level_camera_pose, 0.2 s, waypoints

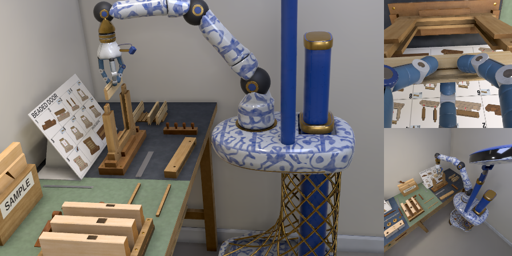R -339 597 1701, -1 100 -3, -67 -3 -74, 21, tips 0 -21 147, 19 9 147, -12 6 151. Base. Camera 908, -3 43 90, 100 8 0
R415649675499600497433497426021t500500500i500500500m500500500 B500500500

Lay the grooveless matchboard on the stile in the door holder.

R416650675496600496433495426006t500501499i499501500m507496497
